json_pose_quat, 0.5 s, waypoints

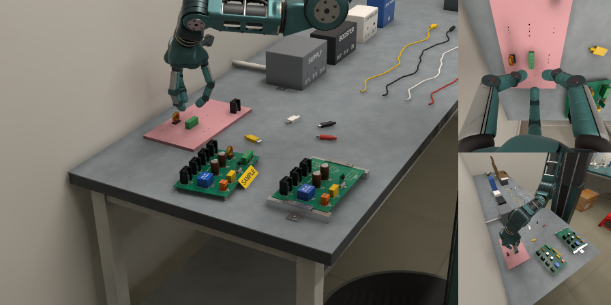R 552 76 83, 2 1 -100, -70 72 -1, 31, tips 0 -24 153, 21 12 153, -21 12 153. Base. Camera -13 1522 763, 27 -84 -47, -96 -29 -4
{"arm": {"position": [0.552, 0.076, 0.083], "rotation": [0.010, -0.375, 0.927, 0.000], "gripper": 0.031, "thumb": [0.000, -0.024, 0.153], "index": [0.021, 0.012, 0.153], "middle": [-0.021, 0.012, 0.153]}, "base": [0.000, 0.000, 0.000]}

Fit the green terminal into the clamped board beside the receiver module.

{"arm": {"position": [0.559, 0.066, 0.058], "rotation": [0.000, -0.375, 0.927, 0.000], "index": [0.021, 0.012, 0.152], "middle": [-0.021, 0.011, 0.153]}}
